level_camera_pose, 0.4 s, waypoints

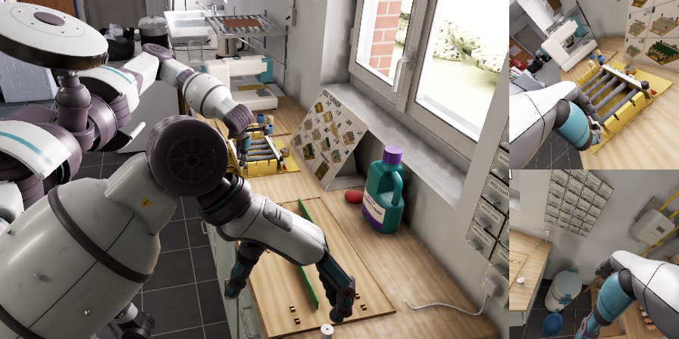R 44 444 399, 0 100 0, 99 0 -17, 119, tips 21 -14 152, 30 130 154, 6 130 155. L -39 829 1446, -1 100 -1, 6 -1 -100, 21, tips 22 -37 153, 30 -78 155, 6 -79 154. Base. Camera 922, 0 52 85, 100 -1 0
R511611350500600500599500483119t500500500i500500500m500500500 L490707612499600499506499400021t500500500i500500500m500500500 B500500500

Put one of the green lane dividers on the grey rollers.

R511611349500600500599500483119 L500703597499600500481499402012t501490498i500507498m500503500 B499500500
